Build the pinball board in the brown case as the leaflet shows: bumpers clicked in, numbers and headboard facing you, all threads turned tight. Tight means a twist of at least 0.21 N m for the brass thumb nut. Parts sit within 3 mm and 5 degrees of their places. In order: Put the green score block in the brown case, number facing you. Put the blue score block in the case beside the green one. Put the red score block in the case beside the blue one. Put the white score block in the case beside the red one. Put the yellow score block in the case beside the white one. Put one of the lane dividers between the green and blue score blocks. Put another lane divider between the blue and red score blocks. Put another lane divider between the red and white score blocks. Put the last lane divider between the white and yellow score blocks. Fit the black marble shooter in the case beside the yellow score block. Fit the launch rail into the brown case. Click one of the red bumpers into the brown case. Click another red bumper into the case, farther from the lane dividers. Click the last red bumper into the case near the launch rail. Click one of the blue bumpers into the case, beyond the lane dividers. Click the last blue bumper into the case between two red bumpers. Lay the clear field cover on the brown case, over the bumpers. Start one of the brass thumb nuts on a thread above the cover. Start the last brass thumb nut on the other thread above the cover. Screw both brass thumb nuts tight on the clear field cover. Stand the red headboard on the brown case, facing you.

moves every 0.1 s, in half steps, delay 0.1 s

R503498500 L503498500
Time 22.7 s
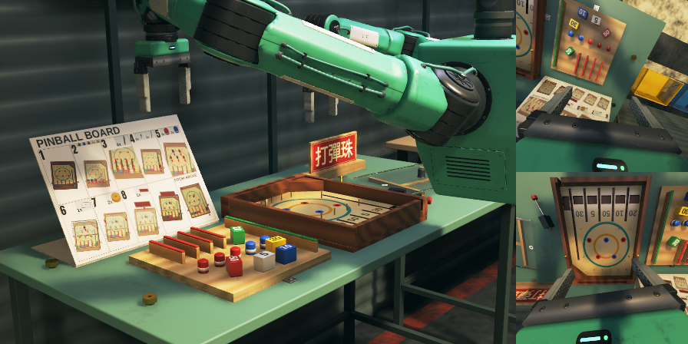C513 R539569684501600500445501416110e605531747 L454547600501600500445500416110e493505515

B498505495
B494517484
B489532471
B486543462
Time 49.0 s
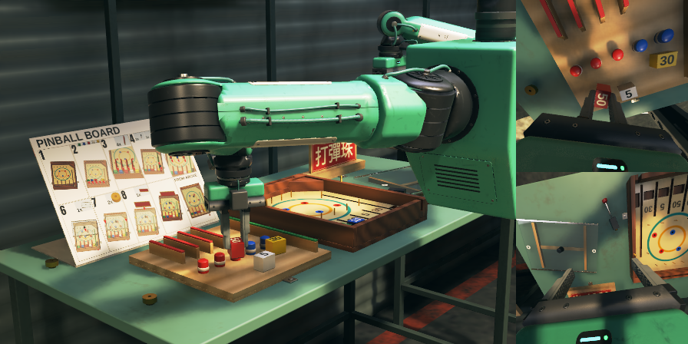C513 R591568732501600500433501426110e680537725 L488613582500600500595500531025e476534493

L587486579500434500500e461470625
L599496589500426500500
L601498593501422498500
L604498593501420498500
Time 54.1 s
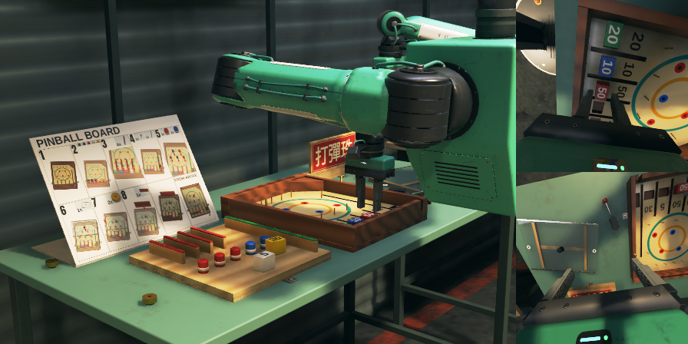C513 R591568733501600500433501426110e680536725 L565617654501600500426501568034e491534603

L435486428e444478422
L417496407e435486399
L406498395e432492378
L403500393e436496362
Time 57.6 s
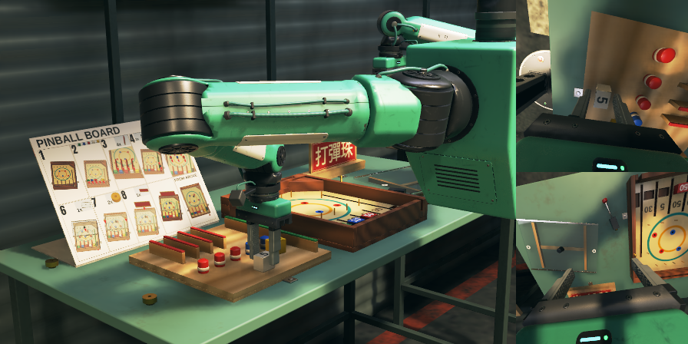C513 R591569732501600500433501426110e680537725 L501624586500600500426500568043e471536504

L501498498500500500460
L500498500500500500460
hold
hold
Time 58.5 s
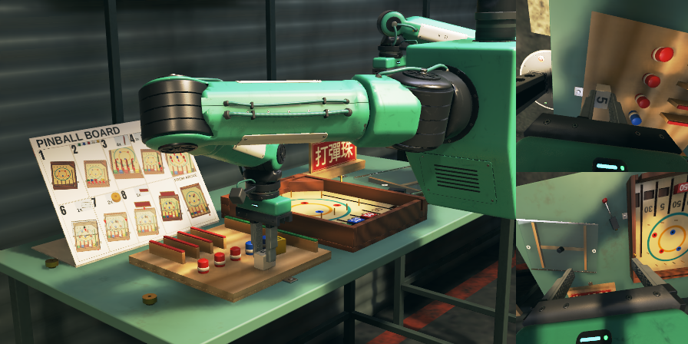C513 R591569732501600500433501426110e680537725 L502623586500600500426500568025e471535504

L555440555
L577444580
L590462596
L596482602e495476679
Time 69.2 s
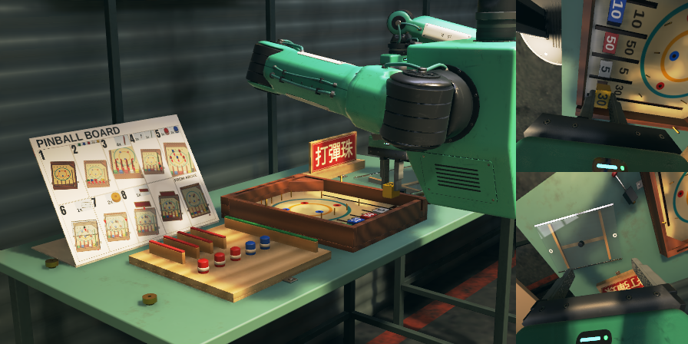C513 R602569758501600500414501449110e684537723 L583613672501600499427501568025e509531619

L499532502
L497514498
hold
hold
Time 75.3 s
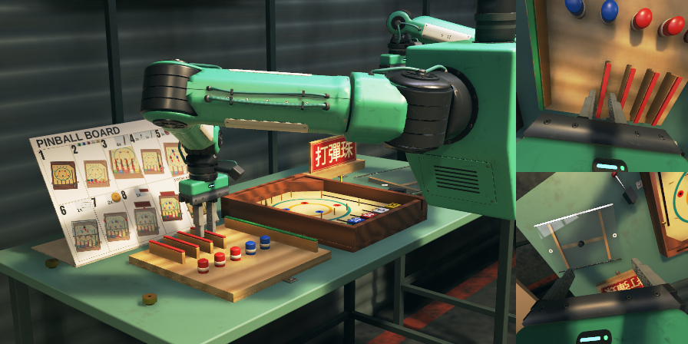C513 R602569758501600500414501449110e684538723 L469625629500600500432500427025e466533542

hold
L501498498500500500475
hold
hold
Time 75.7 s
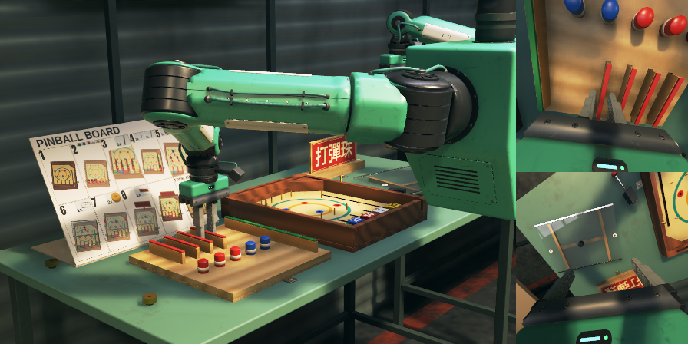C513 R602569758501600500414501449110e684538723 L469625629500600500432500427013e466533542

hold
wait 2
L499490497
L501480496
L502462497
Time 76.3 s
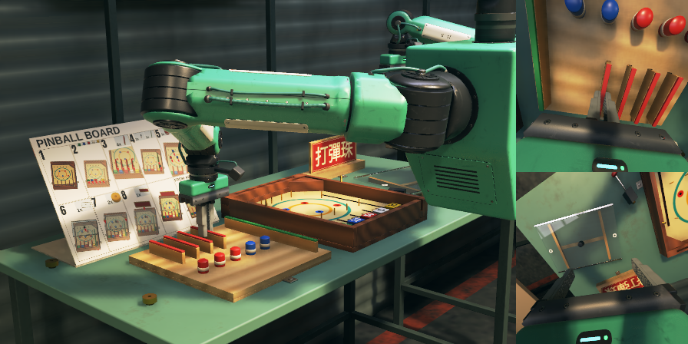C513 R602569758501600500414501449110e684538723 L469624629500600500432500427007e466533542

L507446500e503472499
L522432503e504464501
L542430506e505464503
L574448511e505474518
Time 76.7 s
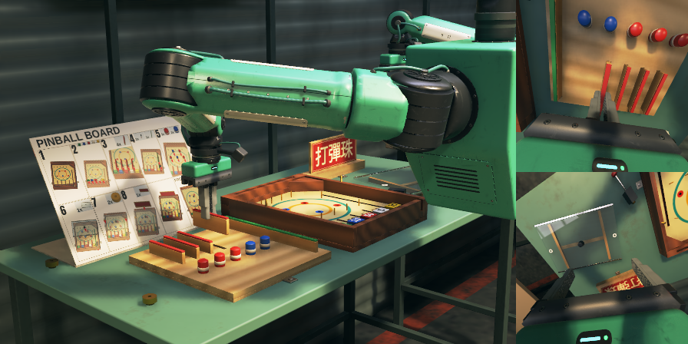C513 R602569758501600500414501449110e684538723 L472613629500600500432500427007e466528541

L599470517e506478538
L615488521
L623496524
L626500523
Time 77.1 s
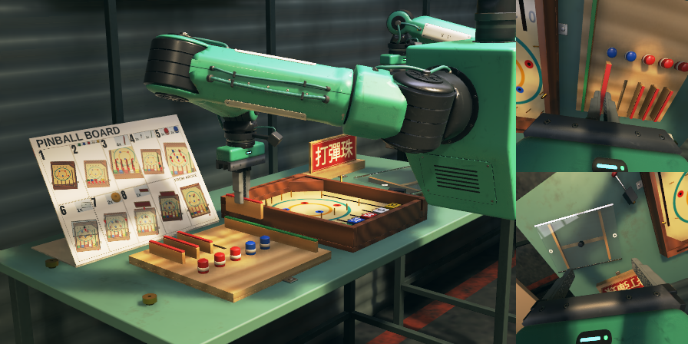C513 R602569758501600500414501449110e684538723 L493607634500600500432500427007e467522547

L629500523e516492580
L627498522e524486588
L627498522
L624498522
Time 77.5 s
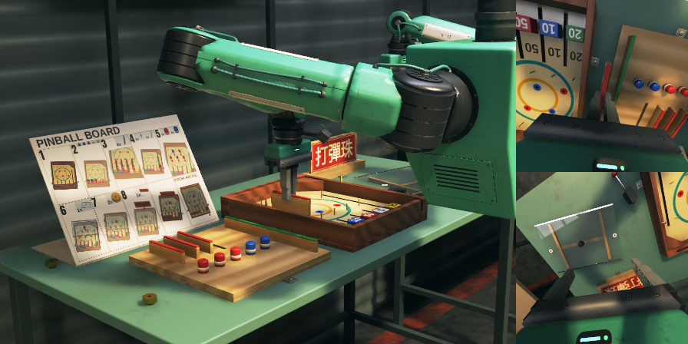C513 R602569758501600500414501449110e684538723 L520607639500600500432500427007e471520563

L618500521
L597504516e536502579
L573508512e530502560
L543510507501500498500e517504535
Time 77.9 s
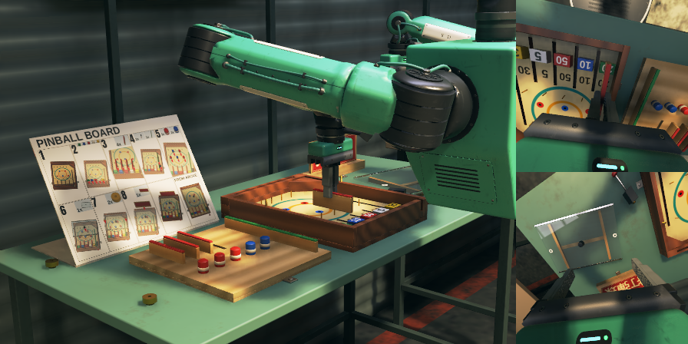C513 R602569758501600500414501449110e684538723 L543608643500600499432500427007e478520581

L521510502
L507506497
hold
hold
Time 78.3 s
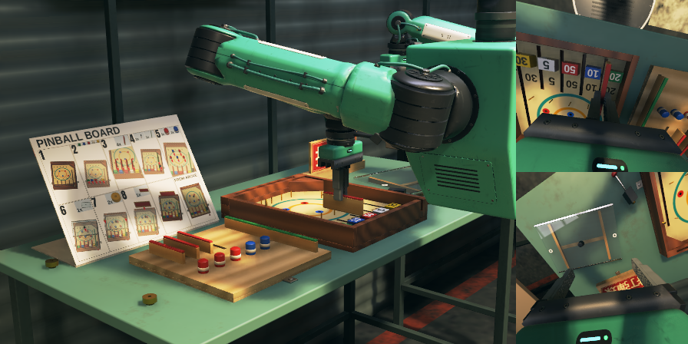C513 R602569758501600500414501449110e684538723 L547609644501600500432500427007e481520587

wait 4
L498500499
L500506500
L501520498
L502536497
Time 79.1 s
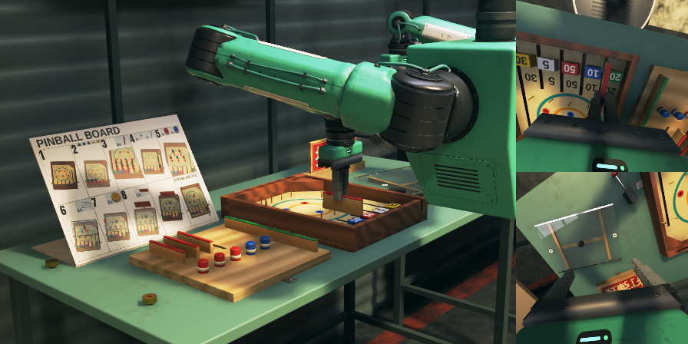C513 R602569758501600500414501449110e684538723 L547610644501600500432500427007e481521587

L499544497
L499544497
L499536497
L499526497
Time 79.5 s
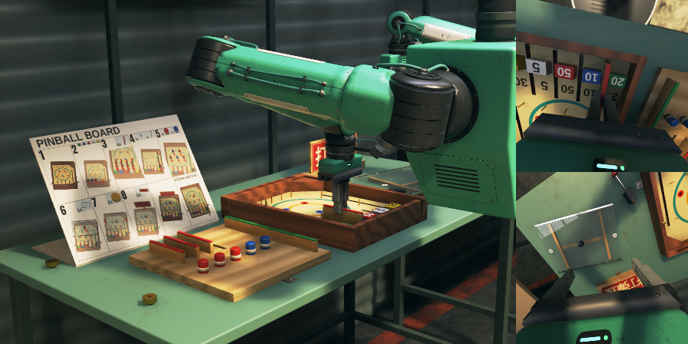C513 R602569758501600500414501449110e684538723 L547619644501600500432500427007e481526589

L499518497
L499512497
hold
L501500498
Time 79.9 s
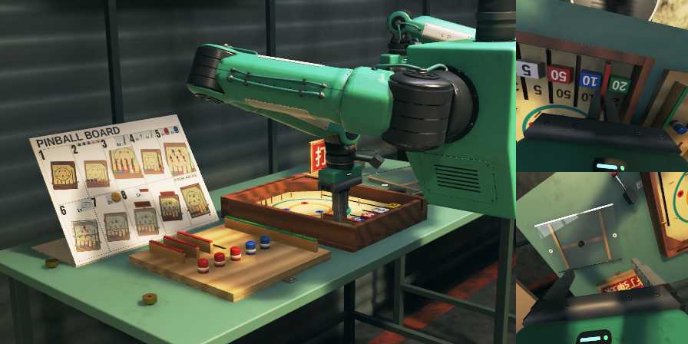C513 R602569758501600500414501449110e684538723 L547623644501600500432501427007e481530590

hold
hold
L499500497500500500511
hold
hold
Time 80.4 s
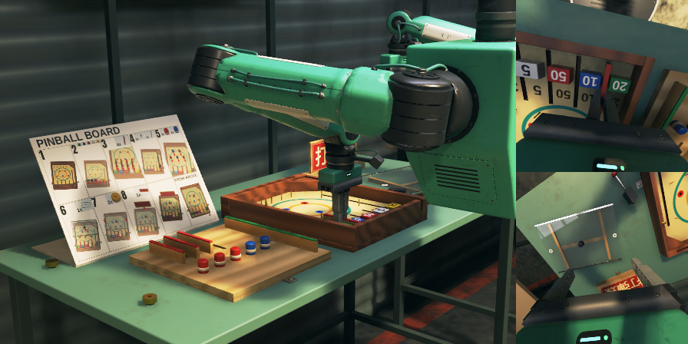C513 R602569758501600500414501449110e684538723 L547623644501600499432500427013e481530590

hold
L501494498
L501486498
L498472496e501480496
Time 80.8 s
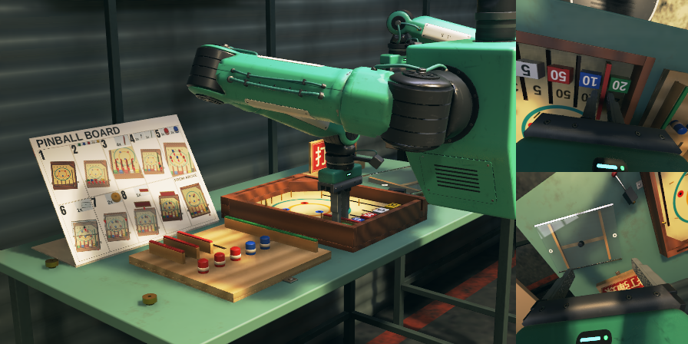C513 R602569758501600500414501449110e684538723 L547623644501600499432500427018e481530590

L492454494e497470486
L475452491e488472471
L451466484e475480450
L423482475501500498507e465490429
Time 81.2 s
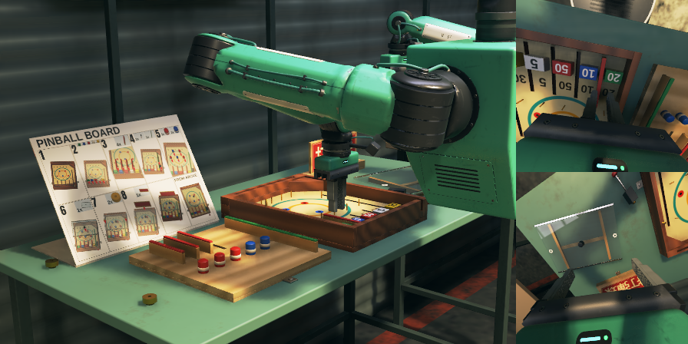C513 R602569758501600500414501449110e684538723 L544615643501600499432500427018e480524586

L398494469e461498414
L382498465
L376500463
L376498463
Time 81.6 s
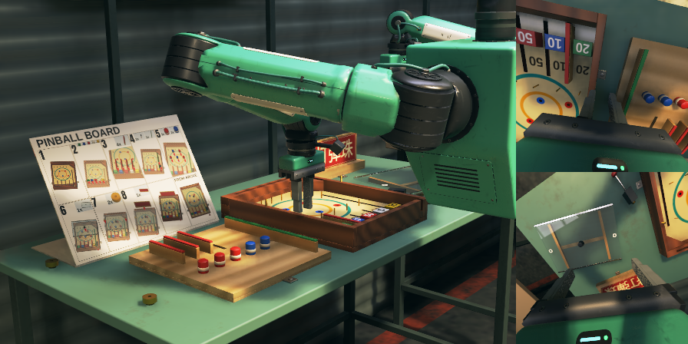C513 R602569758501600500414501449110e684537723 L522614637502600500432501427025e472523569

L376500463e481504413
L374500462501500503500e487504422
L374502465e490508428
L374508465e493512438
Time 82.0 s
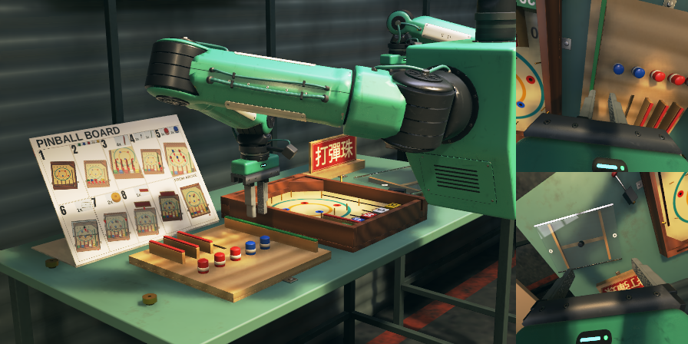C513 R602569758501600500414501449110e684538723 L495614630501600500432501427025e467524549

L376514463
L385514467
L404512470
L432510479
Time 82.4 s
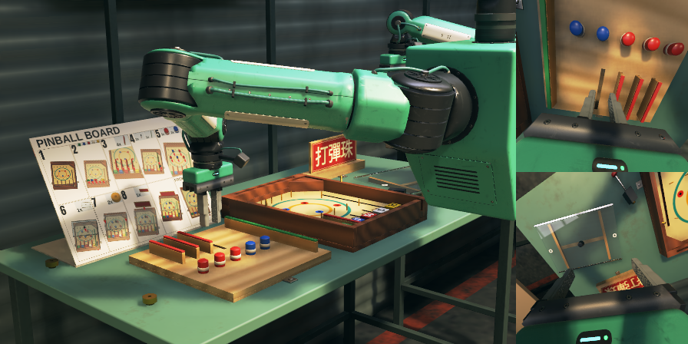C513 R602569758501600500414501449110e684538723 L470617624501600500432501427025e466528536

L462504489
L484500495
L495498497
hold
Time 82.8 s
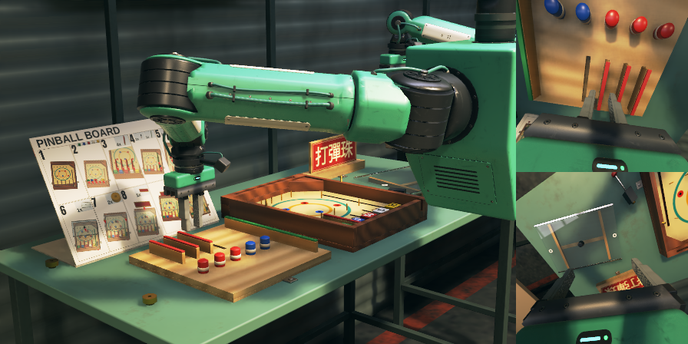C513 R602569758501600500414501449110e684538723 L462618621501600500432501427025e466530533

hold
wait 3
L503500499
hold
hold
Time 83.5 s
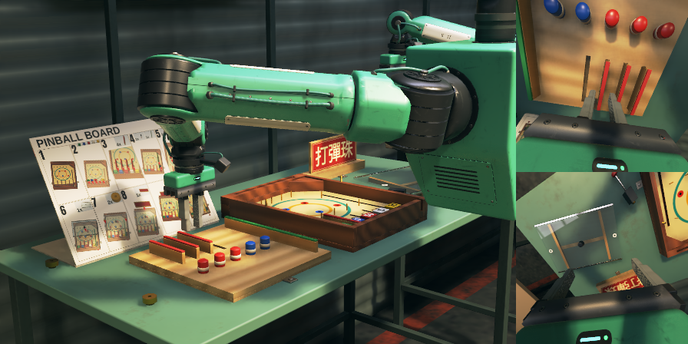C513 R602569758501600500414501449110e684538723 L462618622501600500432500427025e466530533

hold
L502504497e500496507
L502512497
L499524497
L499532497
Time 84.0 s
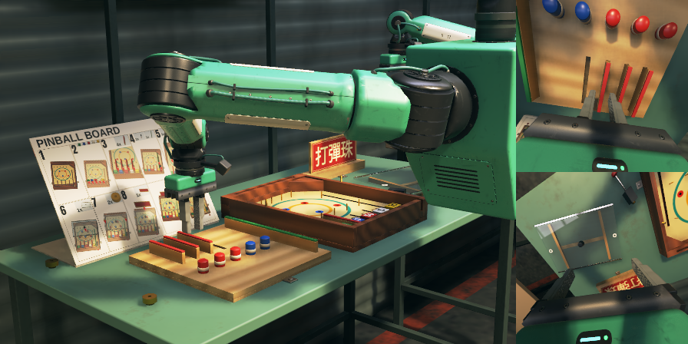C513 R602569758501600500414501449110e684538723 L463620622501600500432500427025e466529534

L501526498
L501514498
hold
hold
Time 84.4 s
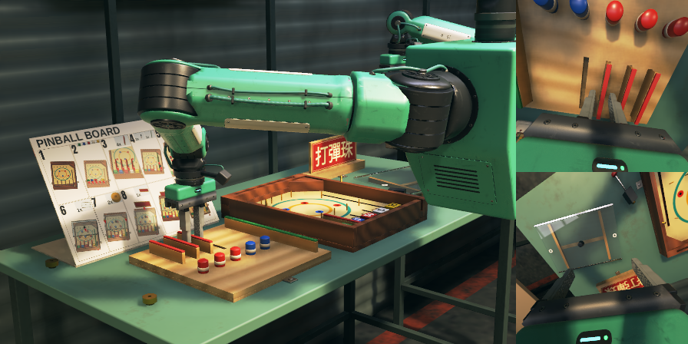C513 R602569758501600500414501449110e684538723 L462625621501600500432500427025e466532535

L501500498500500500475
hold
L501498498
hold
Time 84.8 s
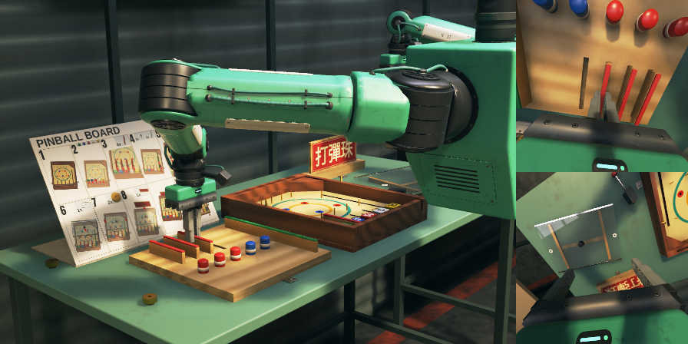C513 R602569758501600500414501449110e684538723 L463625621501600500432500427008e466532535

hold
hold
L499492497
L499482497
L503462499
